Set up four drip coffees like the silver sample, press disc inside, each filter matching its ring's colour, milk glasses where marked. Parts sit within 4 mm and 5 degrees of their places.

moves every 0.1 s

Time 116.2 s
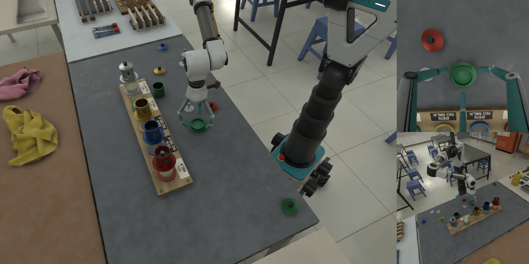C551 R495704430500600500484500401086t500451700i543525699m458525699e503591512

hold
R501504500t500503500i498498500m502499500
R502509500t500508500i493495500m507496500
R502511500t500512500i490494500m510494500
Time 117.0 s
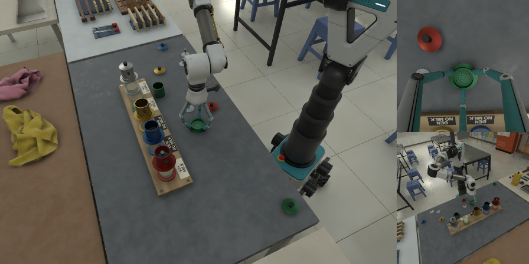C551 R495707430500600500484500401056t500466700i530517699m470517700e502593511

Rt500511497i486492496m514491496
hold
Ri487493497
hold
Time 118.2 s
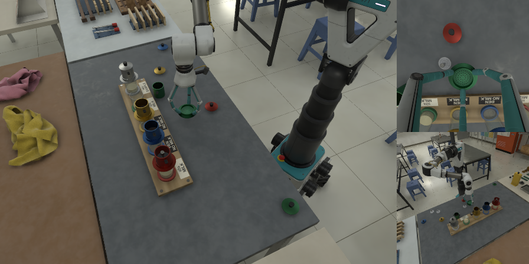C551 R482693440500600499484499401054t500467699i529516699m471517699e506589524

R442466532i491495498e506493515
R439469528
R436471525
R434474520
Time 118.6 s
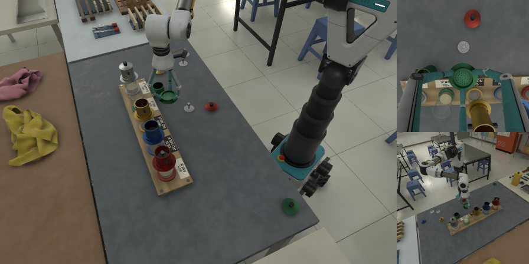C551 R463683450500600499484500401054t500467699i529517699m470517699e507587528

R432477515
R432484510e489494463
R435490505
R450500502
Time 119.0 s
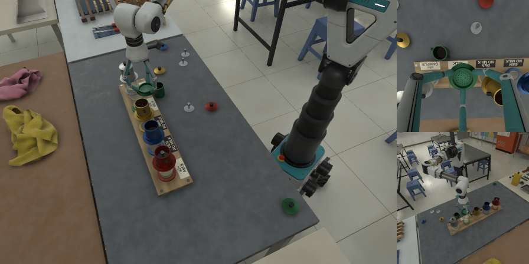C551 R443678454501600500484500401054t500467699i529517699m470517699e504585518

R467507501
R484510501
R494507501
hold
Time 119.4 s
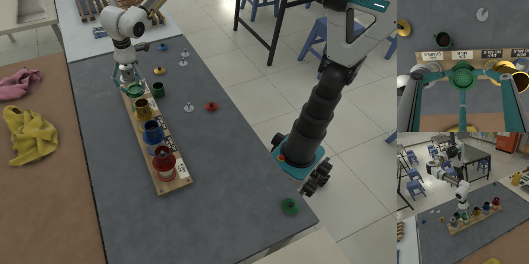C551 R432680455501600500484500401054t500467699i529517699m470517699e503587511

hold
hold
hold
R502502500
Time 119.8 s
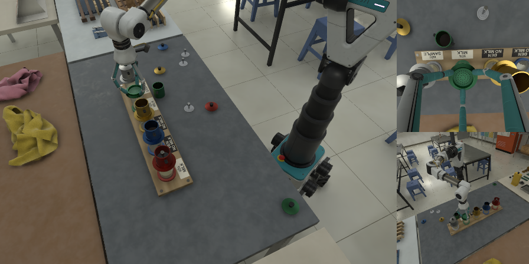C551 R431681455500600500484500401054t500467699i529517699m470517699e503587511

R502506500
R502509500
R502510500
R502508500
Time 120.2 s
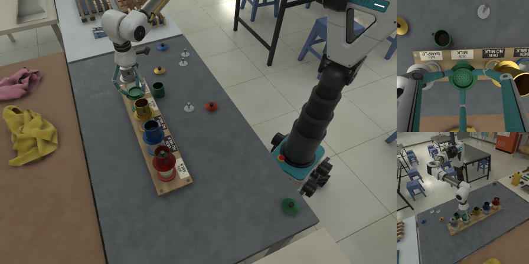C551 R431683454500600500484500401054t500467699i529517699m470517699e502588511

hold
R502501500
hold
hold
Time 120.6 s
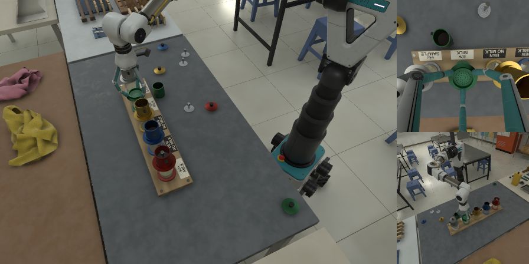C551 R431685454500600500484500401054t500467699i529517699m470517699e502589510

R502499501t500505499i494495499m508495498
R502500501t500502500i498498500m503498500
R502499501t500499500i500501500m499500500
Rt500499500i501501500m498501500
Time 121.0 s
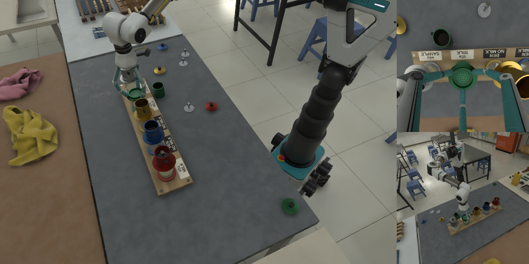C551 R431685455500600500484500401056t500466699i530517699m470517699e502589511

R502498500t500498500i501501500m498501500
R502495500t500498500i502501500m498501500
R505489500500501500500t500495500i505503500m495503500
R510482502500503500500t500490500i510506500m491506500
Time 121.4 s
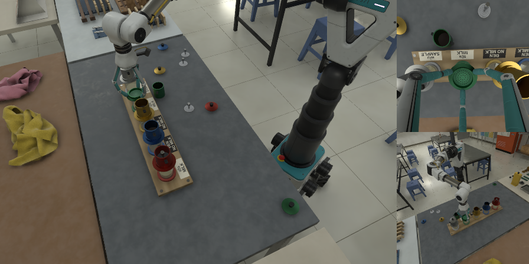C551 R431685455500600500484500401060t500464699i531518699m468518699e502588511

R524478507500508500500t500491500m492505500
R538479513500514500500e510493539
R546486523500519500500e514495549
R545493532500521500500
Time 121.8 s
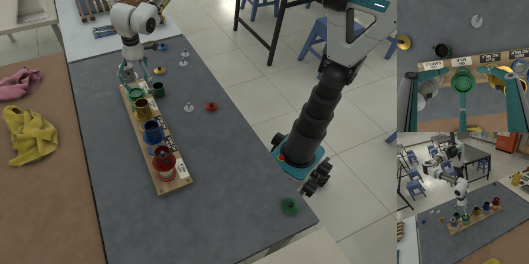C551 R440678458500600500472500404081t500454699i541523699m459524699e506586522

R536504542500522500500
R526515548500522499500
R516528547500519499500
R508538540500515499500
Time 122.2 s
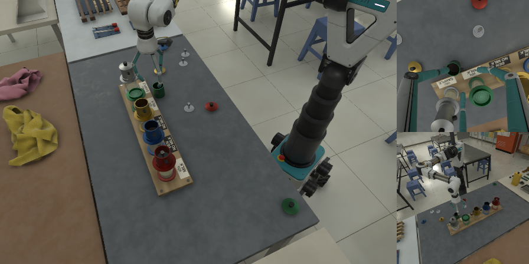C551 R450681470499600500452500412081t500454699i541523699m459524699e512590539

R504538526500509500500
R502532514500505500500
R502519506
hold
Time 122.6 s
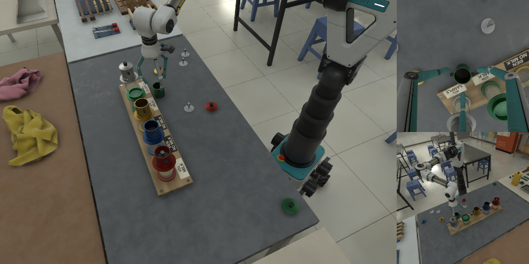C551 R451693479500600500442500418081t500454699i541523699m459524699e514593542

hold
R501499500
hold
hold
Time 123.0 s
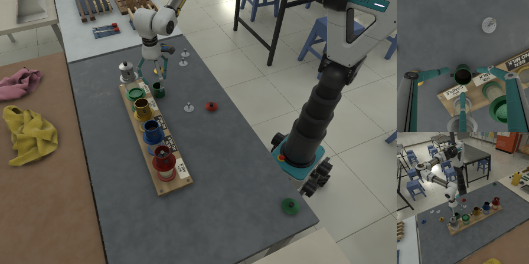C551 R451694479500600500442500418081t500454699i541523699m459524699e514593541

R501512500500499500500t500505500i495497500m505497500
R501524500500498500500t500511500i490494500m510494500
R502529500t500512500i490494500m510494500
R501524500t500512500i490494500m510494500
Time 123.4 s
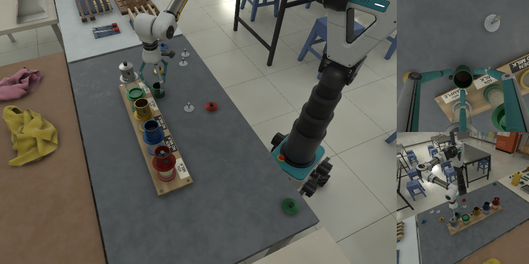C551 R451700479500600500444500417061t500464699i532518699m468519699e513594540

R502513500t500511500i490494500m510494500
Rt500501500i498499500m502499500
Rt500503499i494497498m506497498
Rt500508498i489494497m512494497
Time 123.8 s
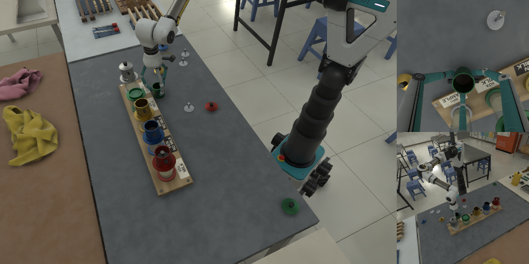C551 R451704479500600500444500417049t500470699i527515699m473515699e512595539

Rt500510497i486492496m514492496
Rt500509498
R502499500
hold
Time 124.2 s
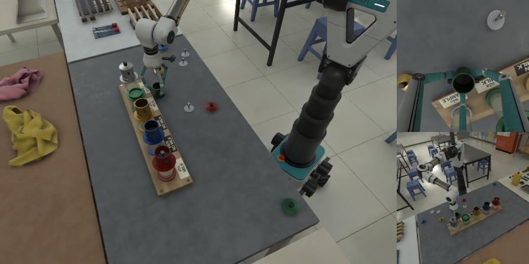C551 R451704479500600500444500417046t500472699i526515699m474515699e512595539

R501494500
R501484500
R500468498
R500452496500498500500
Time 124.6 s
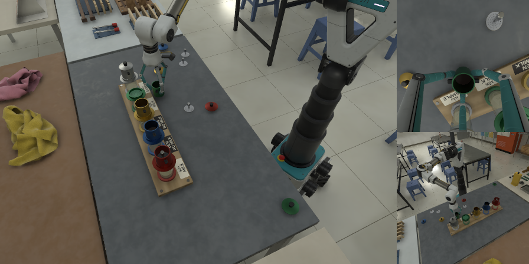C551 R450700479500600500444500417046t500472699i526515699m474515699e513594540

R497440492500496500500
R493435488501493500500
R487436482501489500500
R481442474501485500500
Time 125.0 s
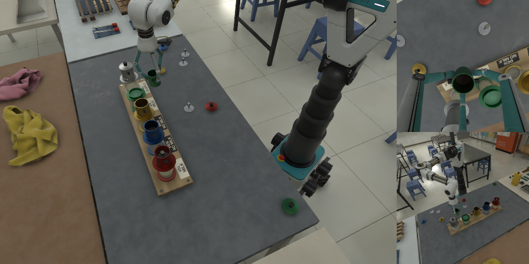C551 R448681476500600500449500414046t500472699i526515699m474515699e513591540

R476452466500481500500
R473466461500479500500e481482452
R472481460500478500500
R472494462500478501500
